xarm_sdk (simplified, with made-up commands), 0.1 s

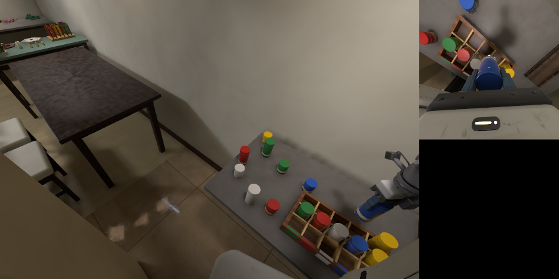R 446 -185 227, 1 1 -100, 45 -89 -1, 48. Base. Camera -3 184 773, 64 30 -71, 42 -91 0
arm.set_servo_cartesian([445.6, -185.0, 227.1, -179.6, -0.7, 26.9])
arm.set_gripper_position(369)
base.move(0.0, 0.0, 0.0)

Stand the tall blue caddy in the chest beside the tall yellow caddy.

arm.set_servo_cartesian([438.1, -216.1, 191.9, -179.8, -0.5, 26.9])
arm.set_gripper_position(308)
